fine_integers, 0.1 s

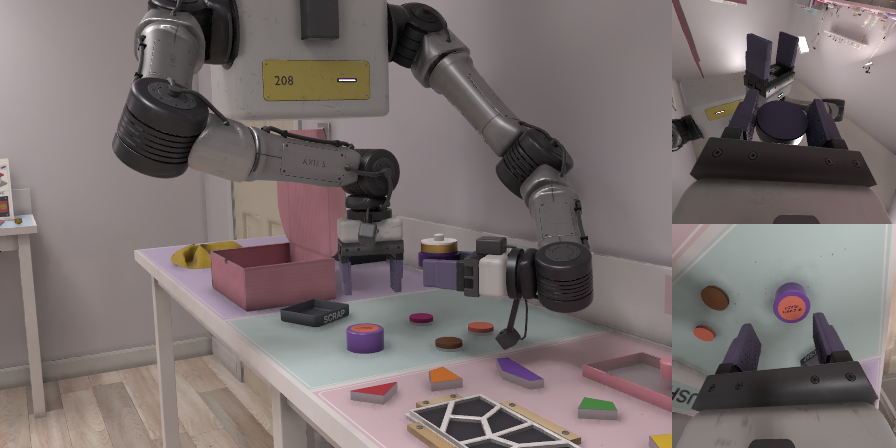R 318 -23 925, 0 0 -100, -32 -95 0, 66. L 425 34 961, -79 -61 0, 61 -79 0, 58. Base. Camera 1272 -516 1165, -90 41 -13, 42 91 -3
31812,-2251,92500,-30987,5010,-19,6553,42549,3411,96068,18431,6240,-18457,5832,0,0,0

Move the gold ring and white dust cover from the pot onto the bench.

33563,-1369,97403,-30529,7295,-2,6418,42521,3412,96047,18416,6235,-18465,4841,-15,0,1
